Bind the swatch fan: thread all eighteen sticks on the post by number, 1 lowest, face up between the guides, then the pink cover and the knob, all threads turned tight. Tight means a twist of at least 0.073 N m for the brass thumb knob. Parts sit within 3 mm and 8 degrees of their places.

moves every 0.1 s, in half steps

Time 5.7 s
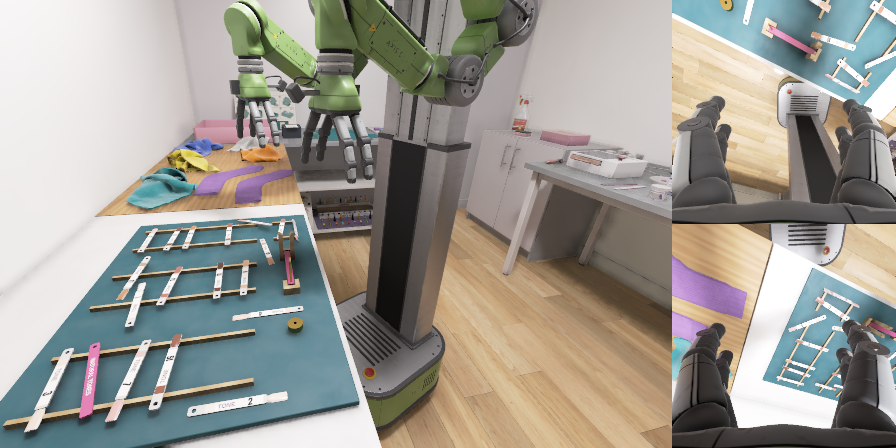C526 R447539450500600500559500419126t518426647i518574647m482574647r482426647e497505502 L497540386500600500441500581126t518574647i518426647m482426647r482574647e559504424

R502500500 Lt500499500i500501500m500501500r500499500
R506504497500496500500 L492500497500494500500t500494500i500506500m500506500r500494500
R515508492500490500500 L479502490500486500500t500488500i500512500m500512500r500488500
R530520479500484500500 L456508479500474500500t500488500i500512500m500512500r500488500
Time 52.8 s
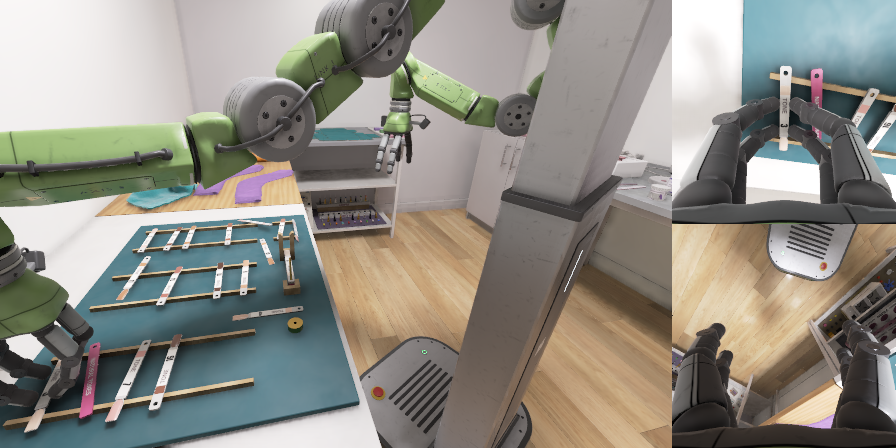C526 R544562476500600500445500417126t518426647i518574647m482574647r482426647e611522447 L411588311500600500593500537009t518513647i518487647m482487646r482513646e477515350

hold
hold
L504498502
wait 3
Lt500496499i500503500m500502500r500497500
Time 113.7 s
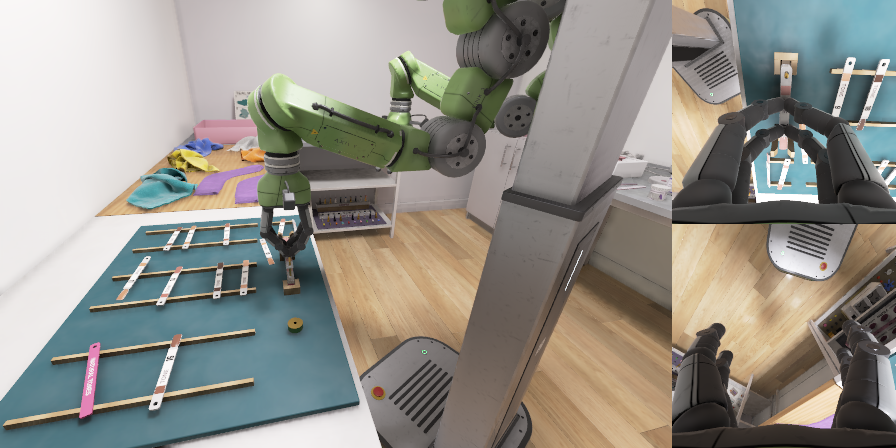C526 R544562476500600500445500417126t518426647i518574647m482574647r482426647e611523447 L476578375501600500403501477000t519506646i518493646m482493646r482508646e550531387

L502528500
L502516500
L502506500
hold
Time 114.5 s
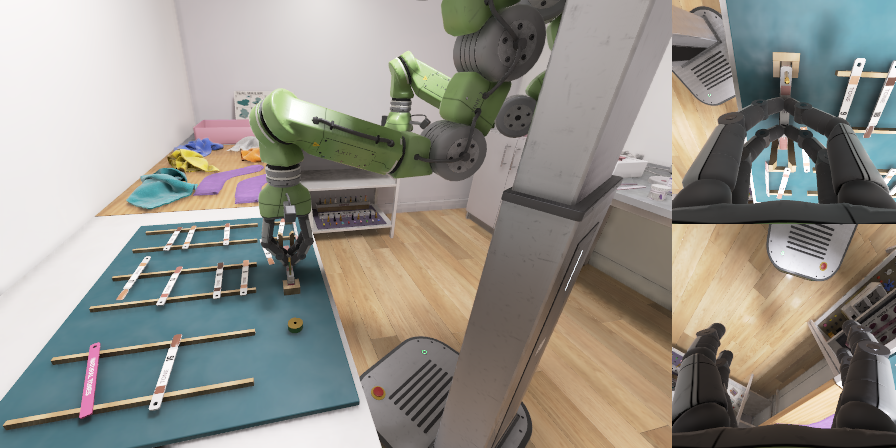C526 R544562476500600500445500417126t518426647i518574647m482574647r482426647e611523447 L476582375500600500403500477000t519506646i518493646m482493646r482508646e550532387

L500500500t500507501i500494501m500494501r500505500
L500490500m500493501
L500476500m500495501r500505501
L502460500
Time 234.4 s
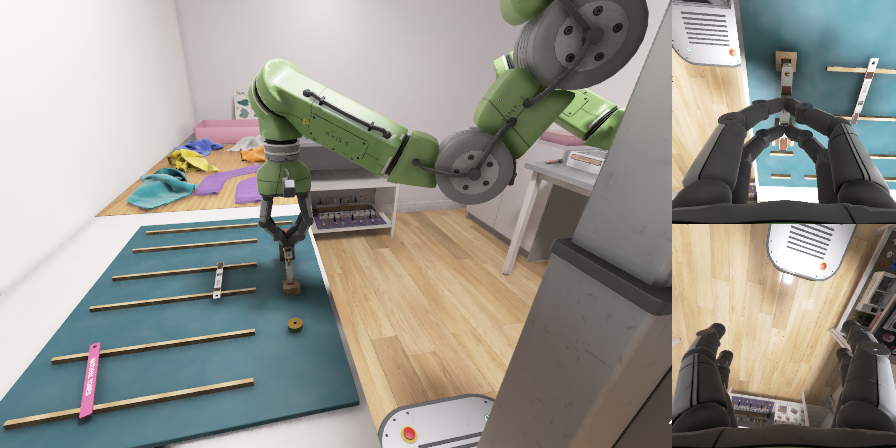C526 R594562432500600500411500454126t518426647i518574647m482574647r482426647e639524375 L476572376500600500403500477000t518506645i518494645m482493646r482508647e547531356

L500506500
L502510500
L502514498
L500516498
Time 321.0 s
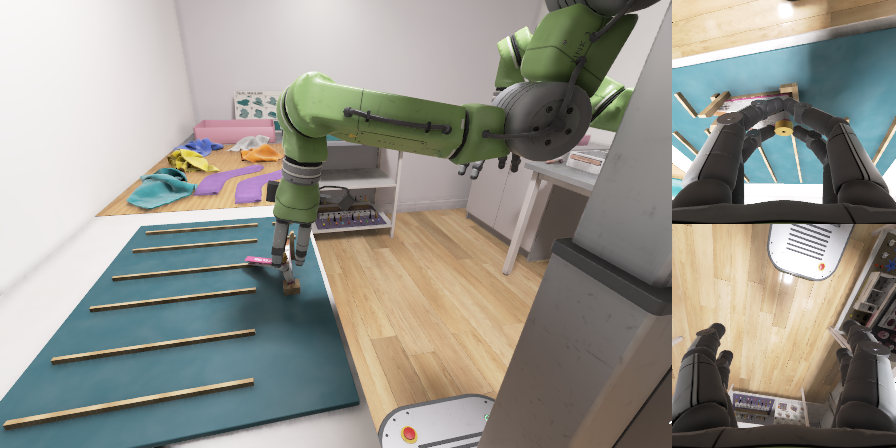C526 R594553432500600500411500454126t518426647i518574647m482574647r482426647e638516375 L479575363481598506502506400000t519506646i518493646m482483646r482518646e567515357

L512502501498504520500
L508502499499504514500
L506500499499504510500
L504500500499502506500
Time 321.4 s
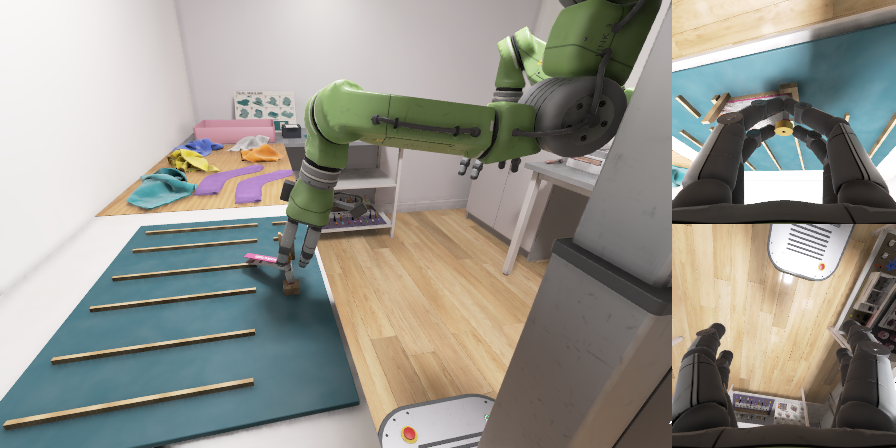C526 R594553432500600500411500454126t518426647i518574647m482574647r482426647e638516375 L481575363471595505498505400000t519506646i518493646m482483646r482518646e576513356

hold
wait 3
L500500498
hold
L500500500
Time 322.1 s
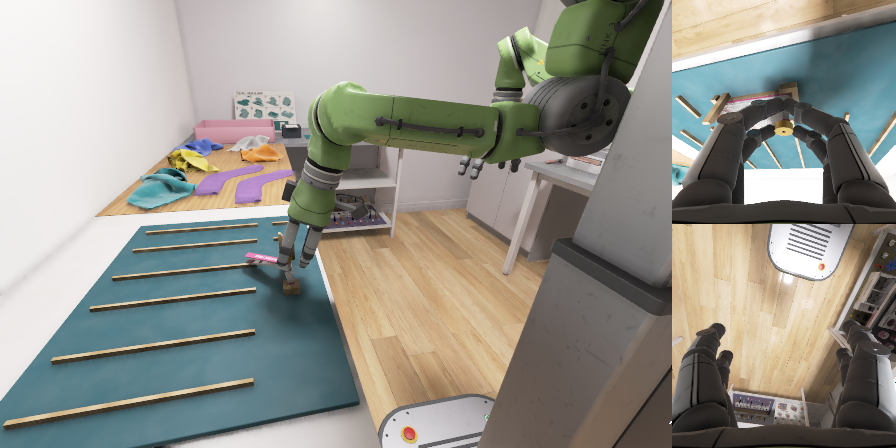C526 R594553432500600500411500454126t518426647i518574647m482574647r482426647e638516375 L481576363470595505498505400000t519506646i518493646m482483646r482518646e576513356

L500500500
hold
hold
hold
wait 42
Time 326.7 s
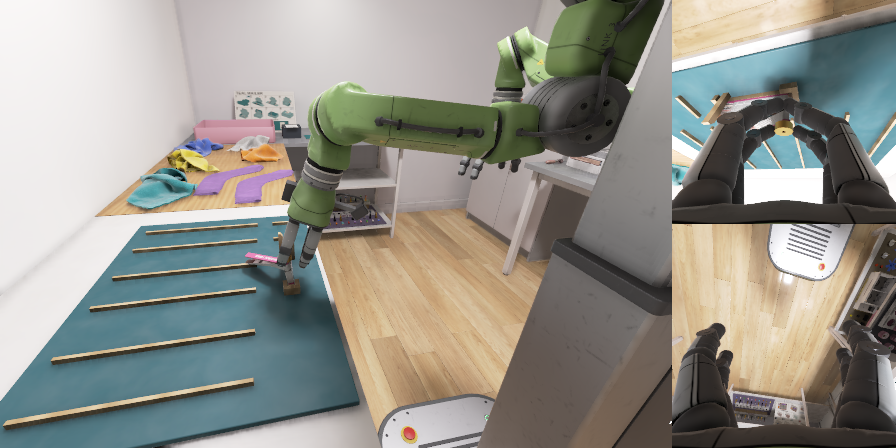C526 R594553432500600500411500454126t518426647i518574647m482574647r482426647e638516375 L481576363470595505498505400000t519506646i518493646m482483646r482518646e576513356

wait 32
Lt500498499
hold
hold
hold
hold
hold
hold
hold
hold
hold
hold
hold
hold
hold
L502500500500500504500
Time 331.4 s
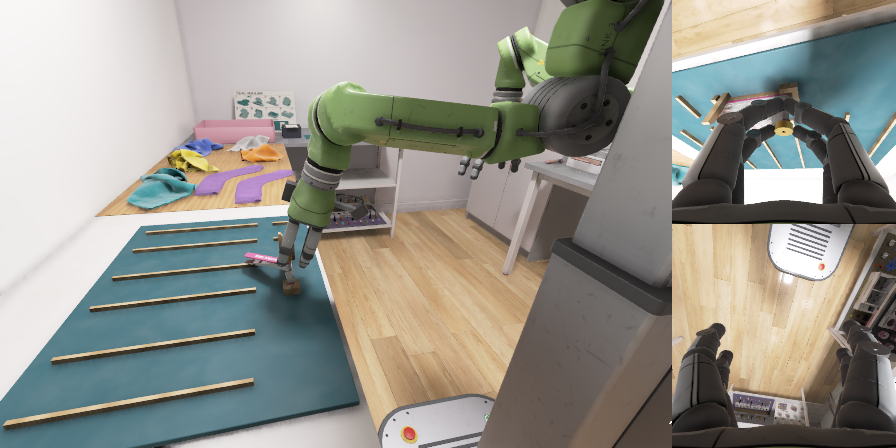C526 R594553432500600500411500454126t518426647i518574647m482574647r482426647e638516375 L481576363469595505498504400000t519506646i518493646m482483646r482518646e576513356

L504500500499500506500
Re500498500 L506502501499500510500e523504492
L508502499497500512500
L508502499497500510500
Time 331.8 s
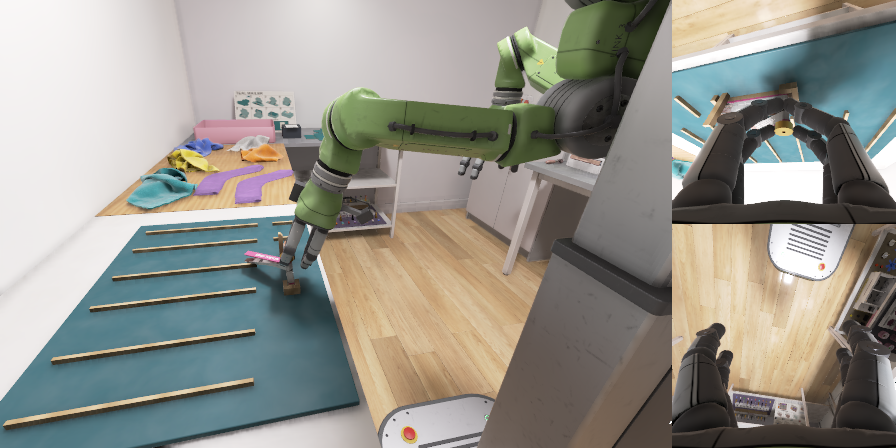C526 R594553432500600500411500454126t518426647i518574647m482574647r482426647e638516375 L482576363463593503497503400000t519506646i518493646m482483646r482518646e581513354

L508502501497498506500
L508500503498492502500
L506500505496486496500
L502498504497480490500
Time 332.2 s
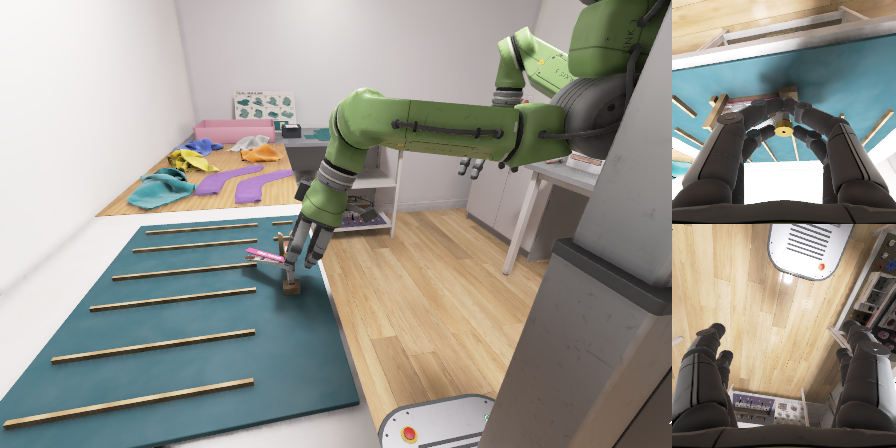C526 R594553432500600500411500454126t518426647i518574647m482574647r482426647e638516375 L483576364463593498505500400000t519506646i518493646m482483646r482518646e582513350

L500498504499476486500
L498498504502474484500
L497496506504474482500
L497496506504476482500
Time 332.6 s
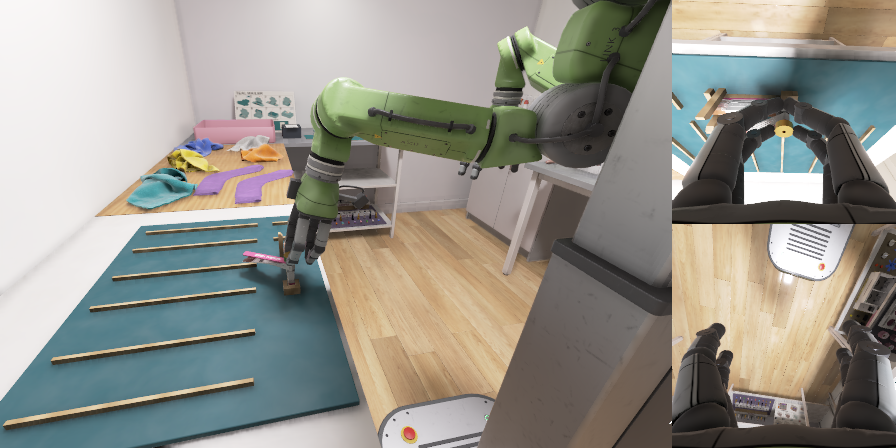C526 R594553432500600500411500454126t518426647i518574647m482574647r482426647e638516375 L483575365475597494524500403000t519506646i518493646m482483646r482518646e574515349

L498496504506476483500
L496496504506474483500
L496496504506476483500
L498498502505482486500
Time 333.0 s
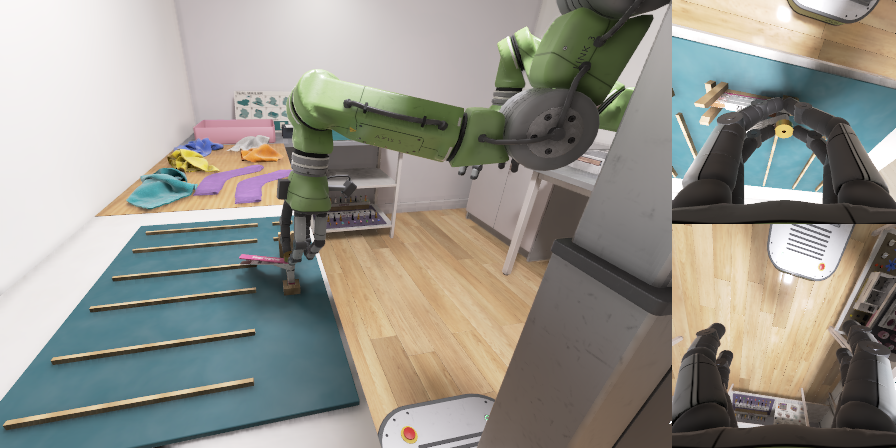C526 R594553432500600500411500454126t518426647i518574647m482574647r482426647e638516375 L483575365488599495541500409000t519506646i518493646m482483646r482518646e566517352

L500498500503486492500
hold
hold
hold
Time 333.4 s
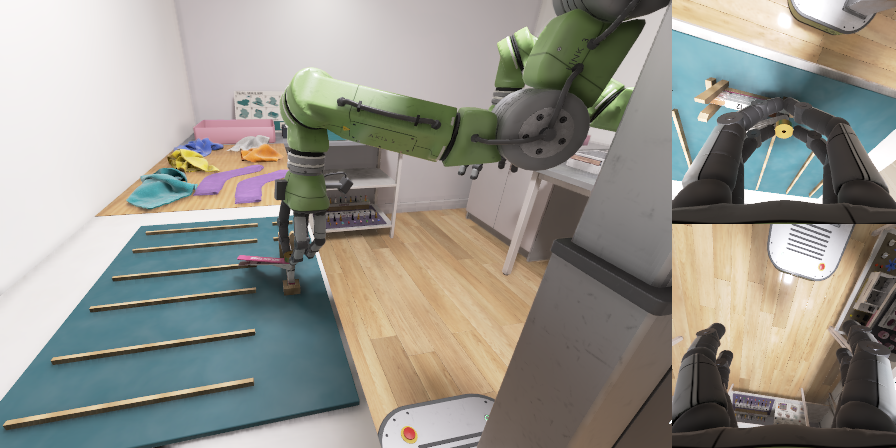C526 R594553432500600500411500454126t518426647i518574647m482574647r482426647e638516375 L483575366491599495545500411000t519506646i518493646m482483646r482518646e563517353

hold
hold
hold
hold
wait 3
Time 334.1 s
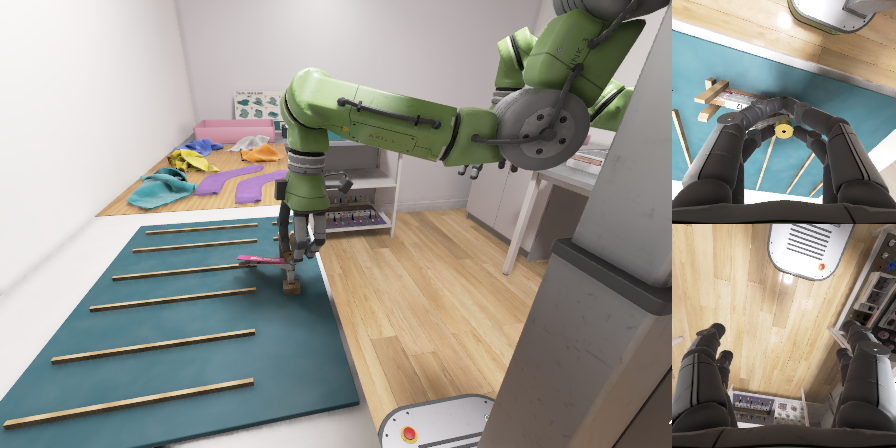C526 R594553432500600500411500454126t518426647i518574647m482574647r482426647e638516375 L483575366491599495545500411000t519506646i518493646m482483646r482518646e563517353

hold
hold
hold
Li500504499
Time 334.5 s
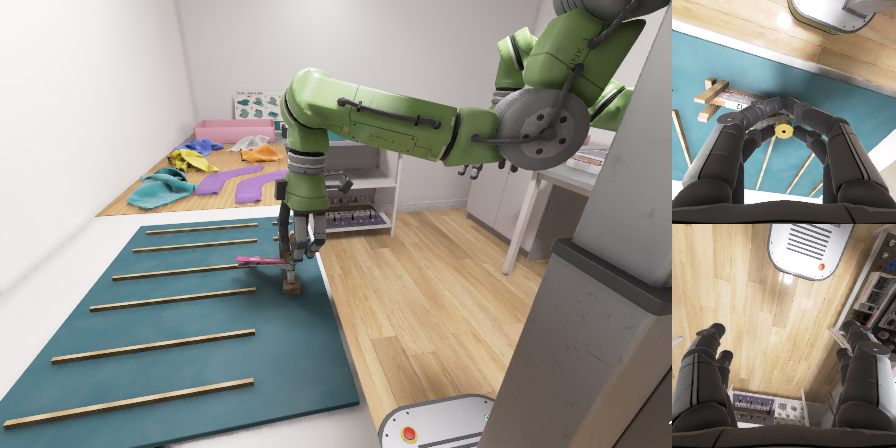C526 R594553432500600500411500454126t518426647i518574647m482574647r482426647e638516375 L483575366491599495545500411000t519506646i518493646m482483646r482518646e563517353

L500500500
hold
hold
Lt500497499
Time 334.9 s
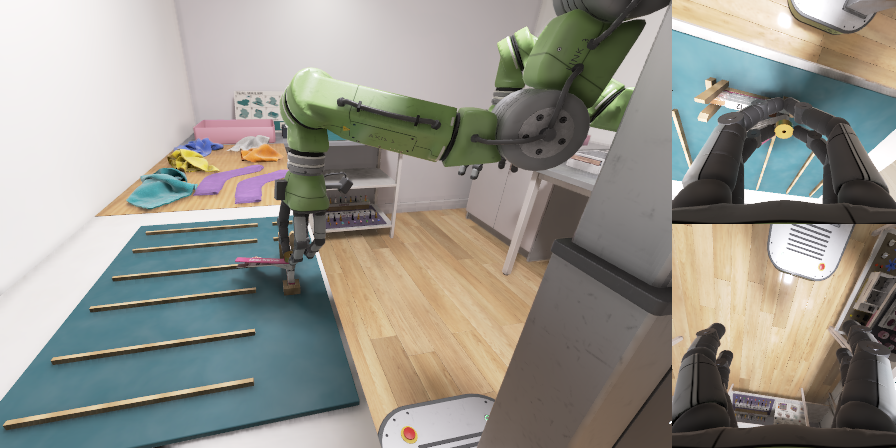C526 R594553432500600500411500454126t518426647i518574647m482574647r482426647e638516375 L483575366491599495545500411000t519506646i518493646m482483646r482518646e563517353

hold
hold
hold
hold
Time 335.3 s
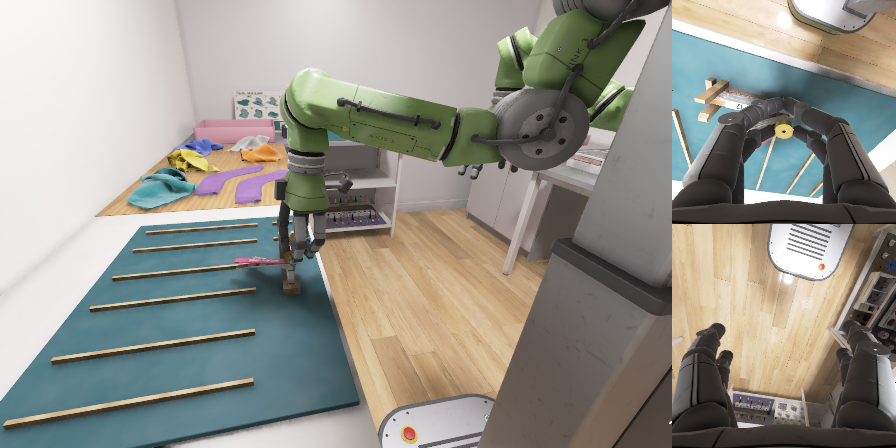C526 R594553432500600500411500454126t518426647i518574647m482574647r482426647e638516375 L483575366491599495545500411000t519506646i518493646m482483646r482518646e563517353

hold
hold
hold
Lt500498499
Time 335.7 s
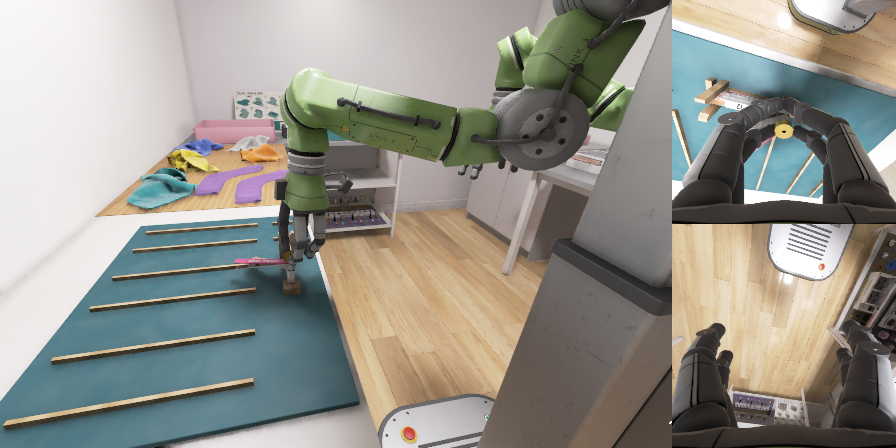C526 R594553432500600500411500454126t518426647i518574647m482574647r482426647e638516375 L483575366491599495545500411000t519506646i518493646m482483646r482518646e563517353

hold
hold
hold
hold
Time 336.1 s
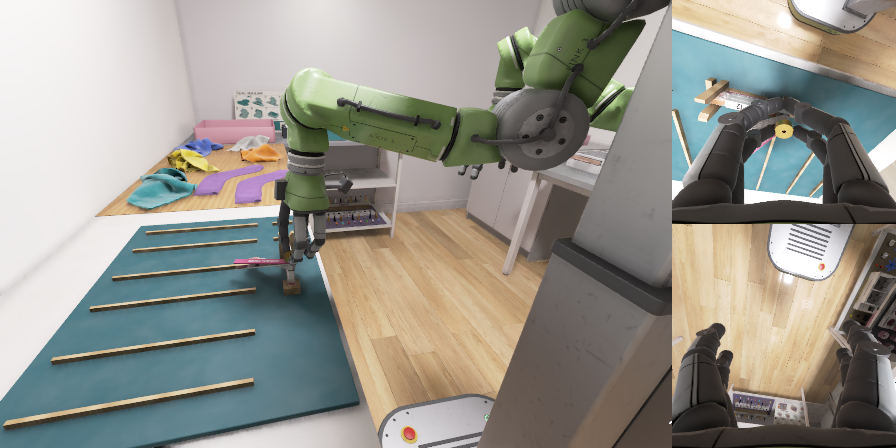C526 R594553432500600500411500454126t518426647i518574647m482574647r482426647e638516375 L483575366491599495545500411000t519506646i518493646m482483646r482518646e563517353

hold
hold
hold
hold
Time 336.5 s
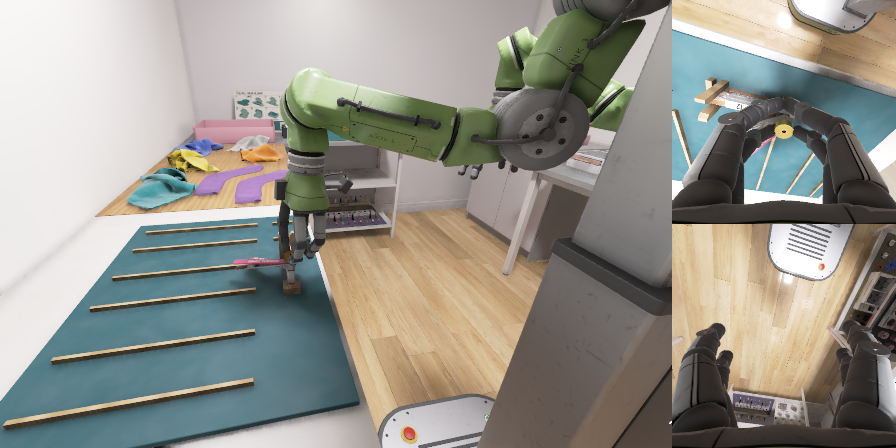C526 R594553432500600500411500454126t518426647i518574647m482574647r482426647e638516375 L483575366491599495545500411000t519506646i518493646m482483646r482518646e563517353

hold
hold
hold
hold
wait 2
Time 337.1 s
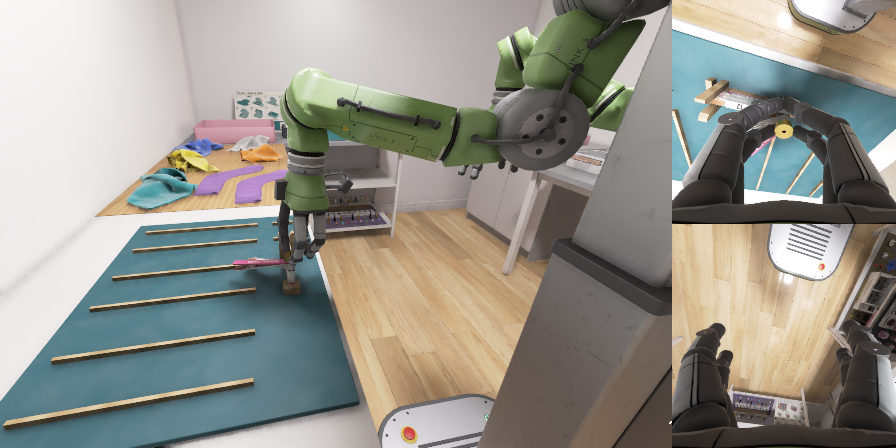C526 R594553432500600500411500454126t518426647i518574647m482574647r482426647e638516375 L483575366491599495545500411000t519506646i518493646m482483646r482518646e563517353

hold
hold
hold
hold
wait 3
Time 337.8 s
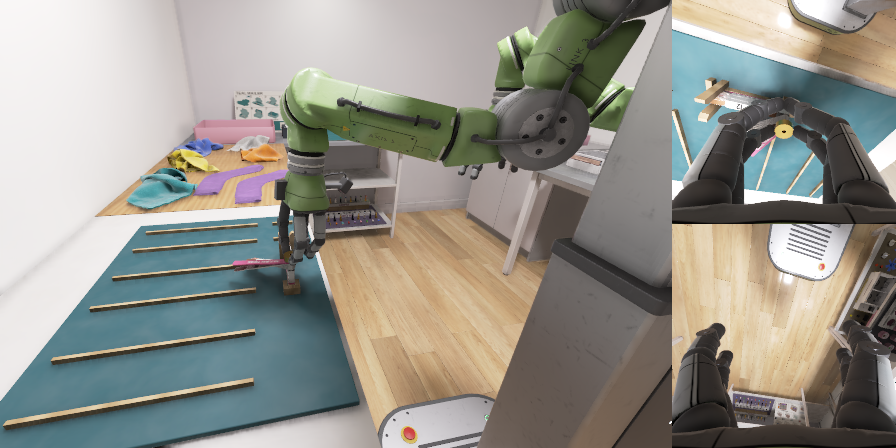C526 R594553432500600500411500454126t518426647i518574647m482574647r482426647e638516375 L483575366491599495545500411000t519506646i518493646m482483646r482518646e563517353

hold
L500498498
hold
L500496498e498508502
Re500500500 Le498512502
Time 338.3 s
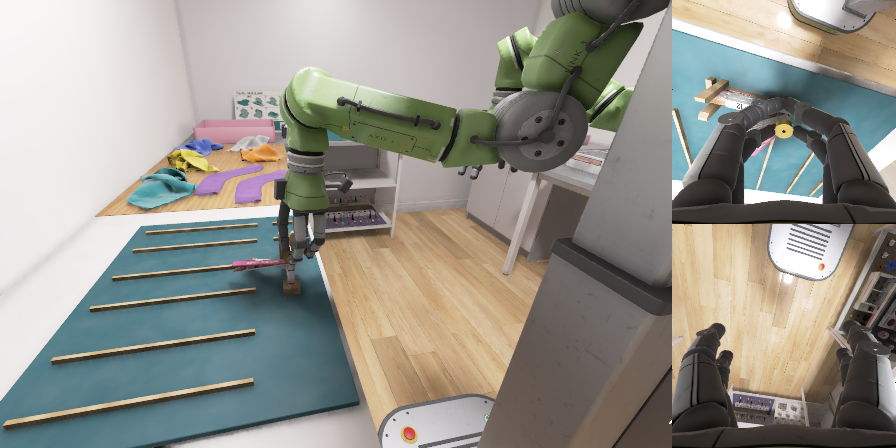C526 R594553432500600500411500454126t518426647i518574647m482574647r482426647e638516375 L483574365491599495545500411000t519506646i518493646m482483646r482518646e563518353

L500496500
L500494500
hold
hold
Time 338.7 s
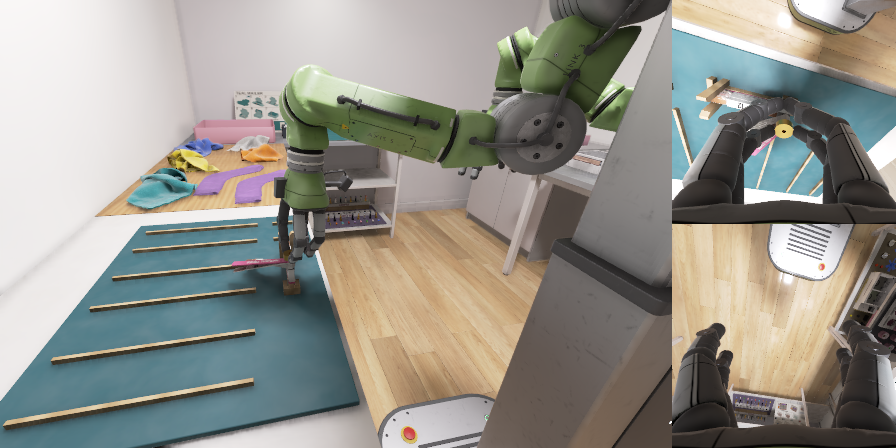C526 R594553432500600500411500454126t518426647i518574647m482574647r482426647e638516375 L483574365491599495545500411000t519506646i518493646m482483646r482518646e563519353

hold
hold
hold
hold
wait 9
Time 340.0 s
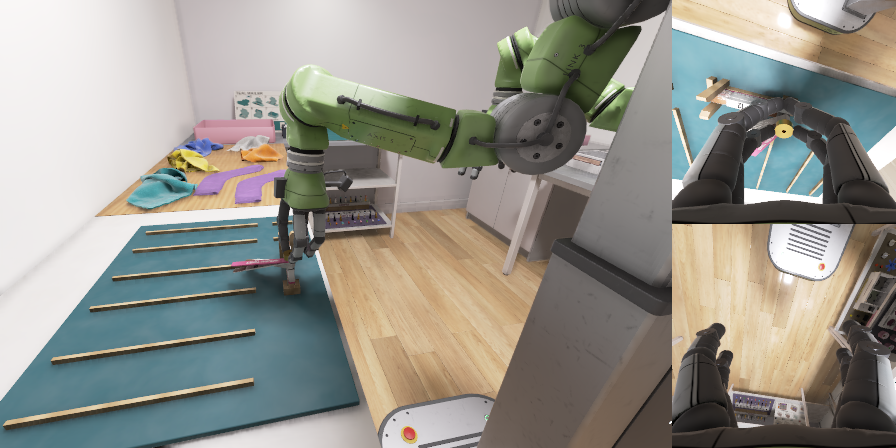C526 R594553432500600500411500454126t518426647i518574647m482574647r482426647e638516375 L483574365491599495545500411000t519506646i518493646m482483646r482518646e563519353

hold
hold
hold
hold
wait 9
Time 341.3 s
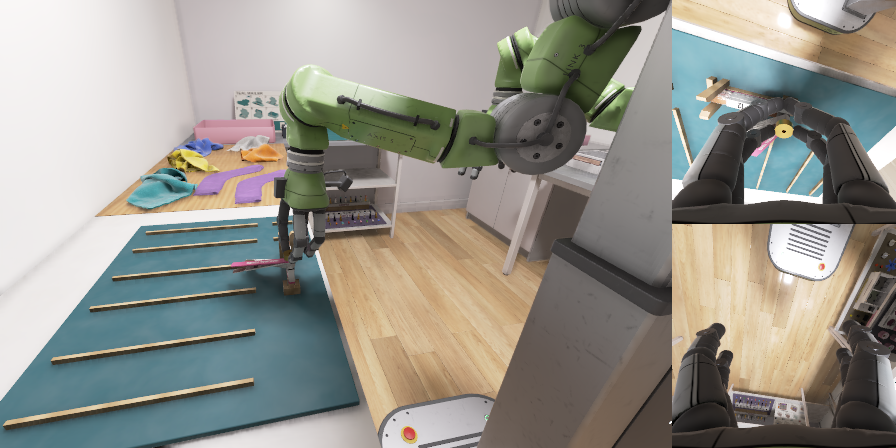C526 R594553432500600500411500454126t518426647i518574647m482574647r482426647e638516375 L483574365491599495545500411000t519506646i518493646m482483646r482518646e563519353

hold
hold
hold
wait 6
L500498500
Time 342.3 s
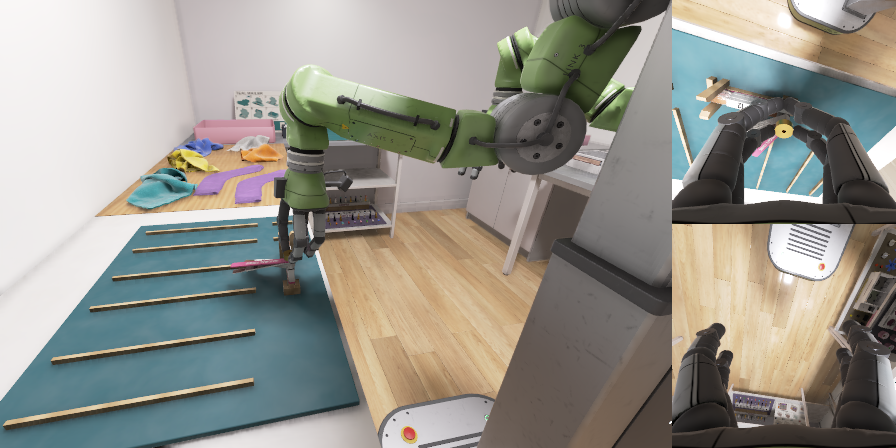C526 R594553432500600500411500454126t518426647i518574647m482574647r482426647e638516375 L483574365491599495545500411000t519506646i518493646m482483646r482518646e563519353

L500494500
L500490500500498500500
L500488500
L500488498500498500500
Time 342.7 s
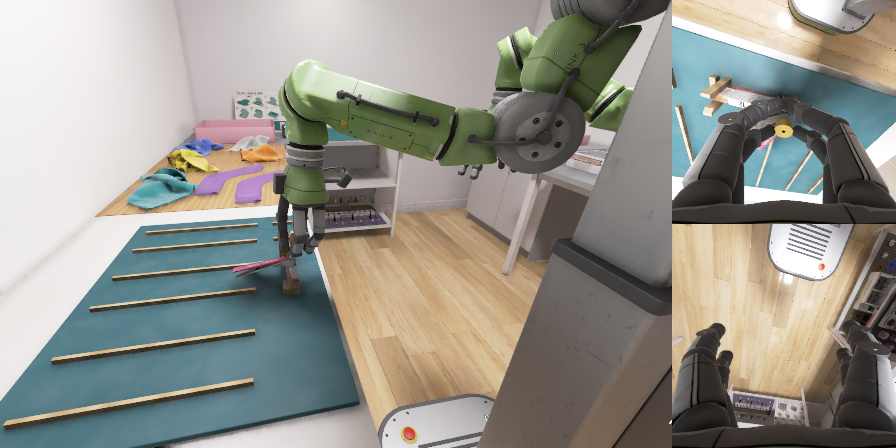C526 R594553432500600500411500454126t518426647i518574647m482574647r482426647e638516375 L482572366491599495546500411000t519506646i518493646m482482647r482518646e563518353

L502488498500496500500
L500488500
L500486500502498500500
L500486500
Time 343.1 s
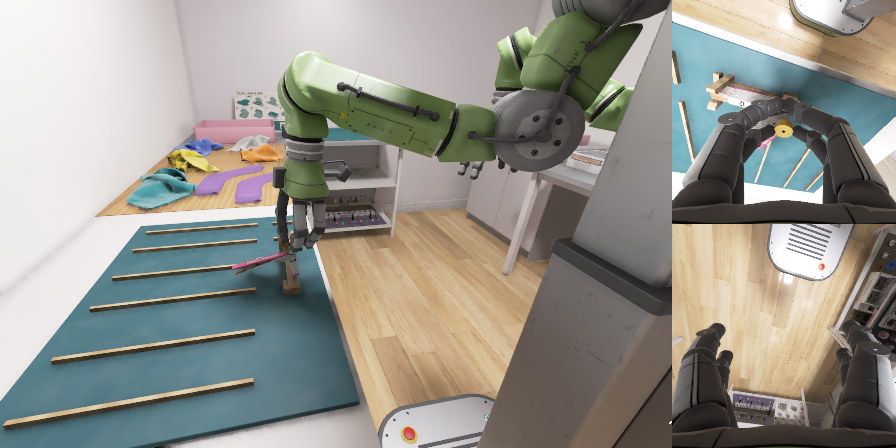C526 R594553432500600500411500454126t518426647i518574647m482574647r482426647e638516375 L482569366491600496548500412000t519506646i518493646m482482647r482518646e562518353

L500488500500498500500
L500492500
L502494500500498500500
hold
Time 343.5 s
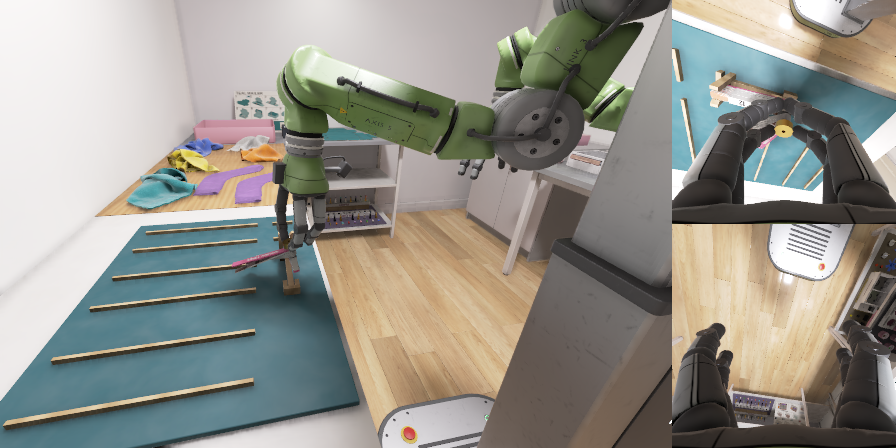C526 R594553432500600500411500454126t518426647i518574647m482574647r482426647e638516375 L482568366491600495549500413000t519506646i518493646m482482647r482518646e562517353

hold
L500498498
hold
hold
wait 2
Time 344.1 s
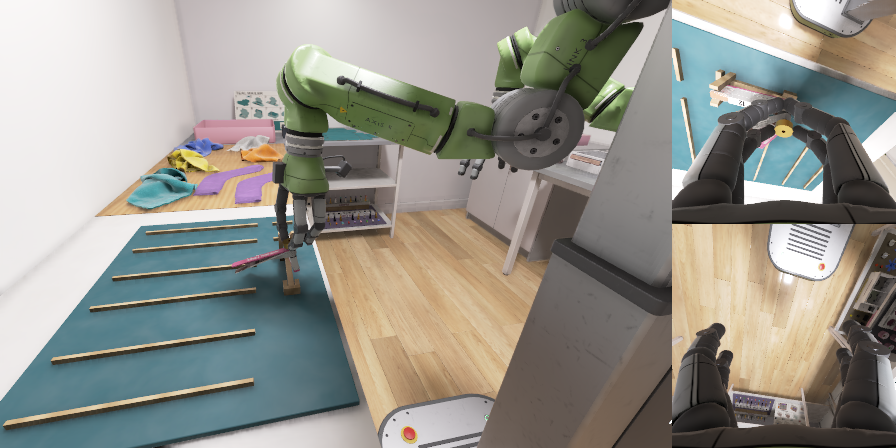C526 R594553432500600500411500454126t518426647i518574647m482574647r482426647e638516375 L482568366491600495549500413000t519506646i518493646m482482647r482518646e562517353

hold
hold
hold
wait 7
L500498500500498500500
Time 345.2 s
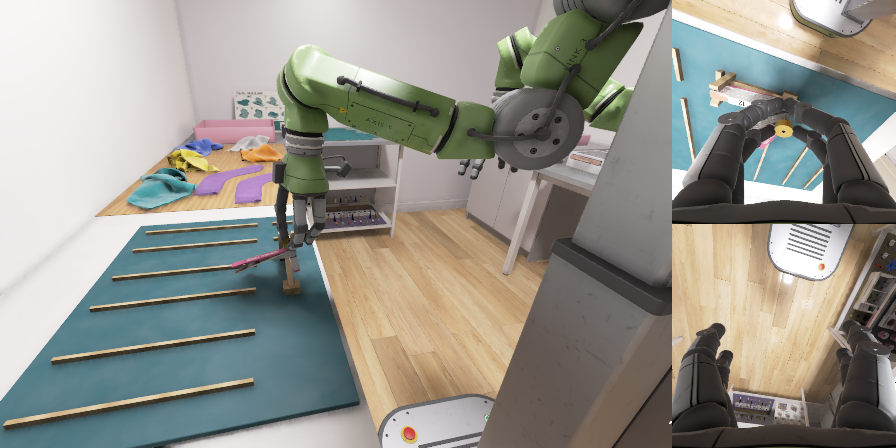C526 R594553432500600500411500454126t518426647i518574647m482574647r482426647e638516375 L482568366491600495549500413000t519506646i518493646m482482647r482518646e562517353

L500498500500496500500
L502498500500494500500
L502500502500492500500
L500498504500492500500
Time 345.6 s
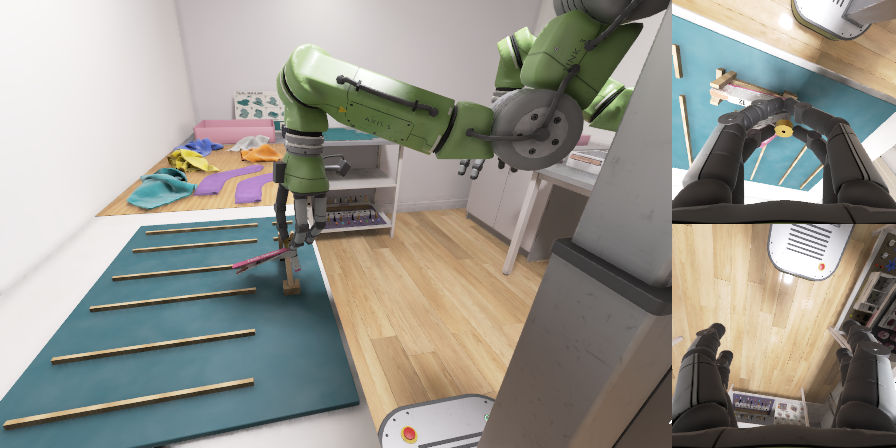C526 R594553432500600500411500454126t518426647i518574647m482574647r482426647e638516375 L482568366492600495553500415000t519506646i518493646m482482647r482518646e562517353

L499498506500492500500
L499498512500492500500
L498498518500492500500
L496498520502492502500
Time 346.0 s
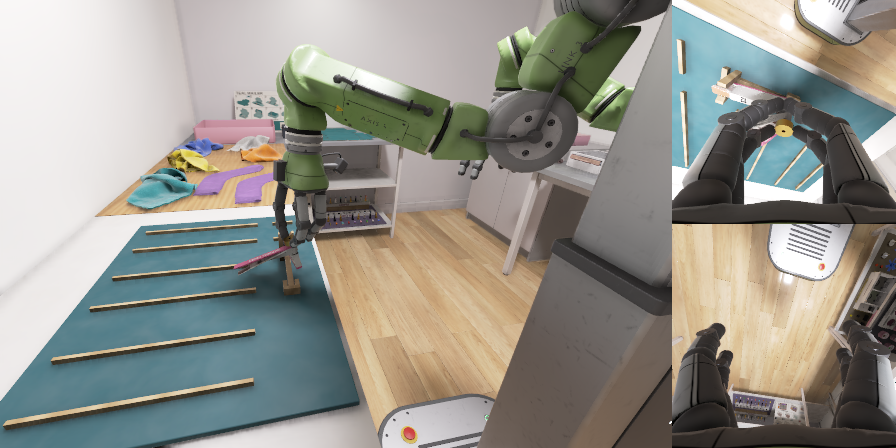C526 R594553432500600500411500454126t518426647i518574647m482574647r482426647e638516375 L482567369492600494558499418000t519506646i518493646m482482647r482518646e560518352

L498498522502494500500
L498498522
L496500522500500500500
L494500521
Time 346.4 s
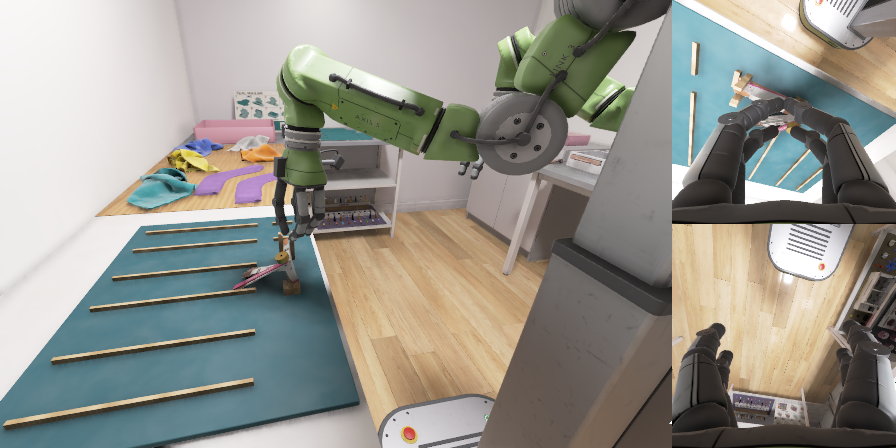C526 R594553432500600500411500454126t518426647i518574647m482574647r482426647e638516375 L481567373492599494560500420000t519506646i518493646m482486645r482515645e557519352

R500500500 L496500520
L496500520
L496500520
L498498520
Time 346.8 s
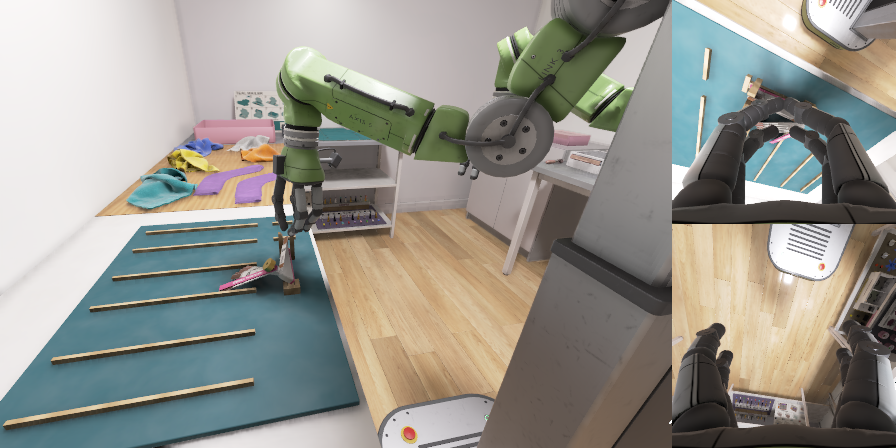C526 R594553432500600500411500454126t518426647i518574647m482574647r482426647e638516375 L480567378492599494560500420000t519506646i518493646m482486645r482515645e554519352

L498498518
L499500512
L499500506
hold
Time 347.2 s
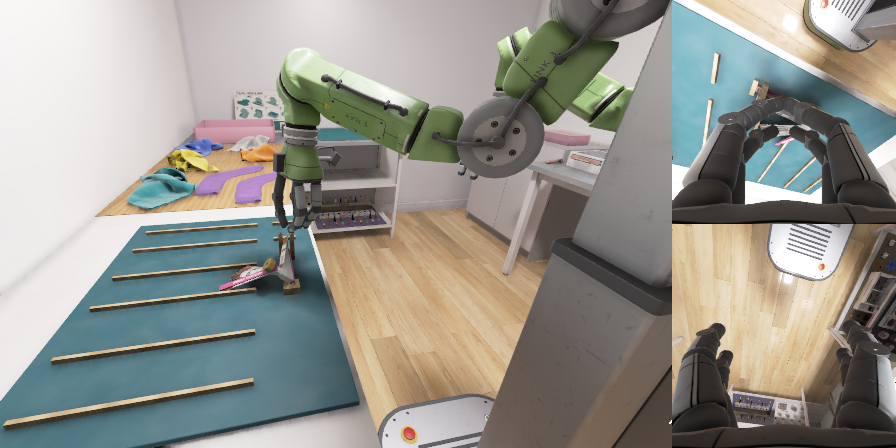C526 R594553432500600500411500454126t518426647i518574647m482574647r482426647e638516375 L479567381492599494560500420000t519506646i518493646m482486645r482515645e552520352

L500498500
hold
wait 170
L500500500
L496500500 B500498500
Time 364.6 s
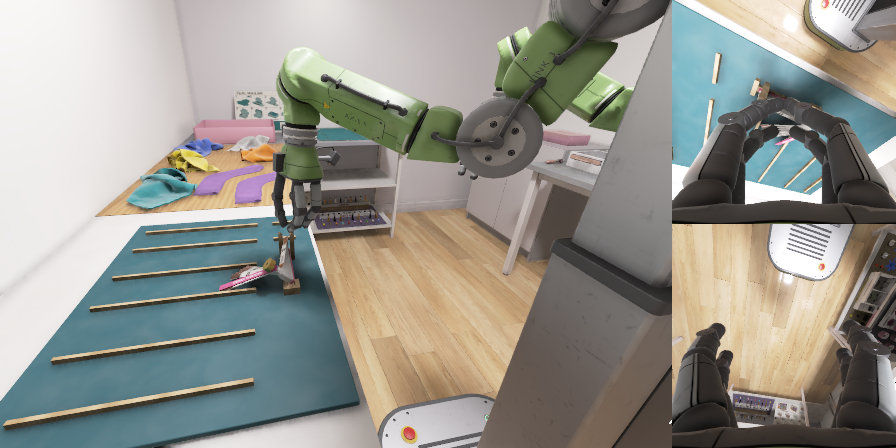C526 R594553432500600500411500454126t518426647i518574647m482574647r482426647e638516375 L479567381492600494560500420000t519506646i518493646m482486645r482515645e552520352

L492498497 B500496500
L492498497 B500495500
L490498497 B500493500
L486498497 B500491500
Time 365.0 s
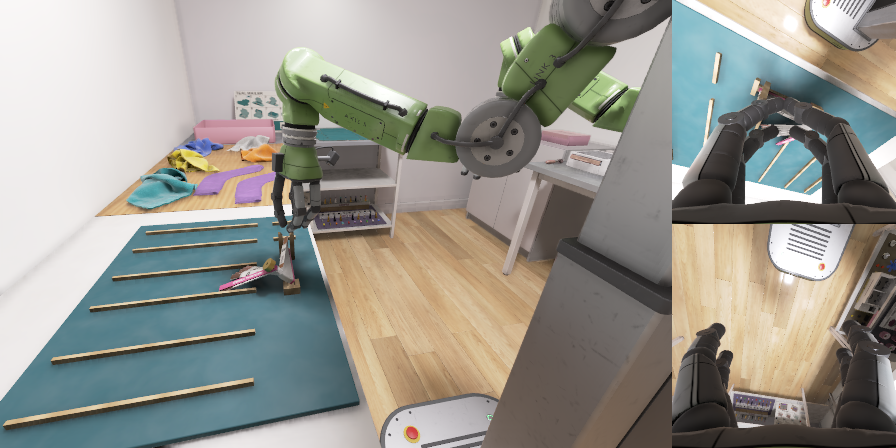C526 R597553433500600500411500454126t518426647i518574647m482574647r482426647e641516375 L479567381492600494560500420000t519506646i518493646m482486645r482515645e552520353

L482498496 B500489500
L481500494 B500488500
L477500494 B500487500
L475498493 B500486499
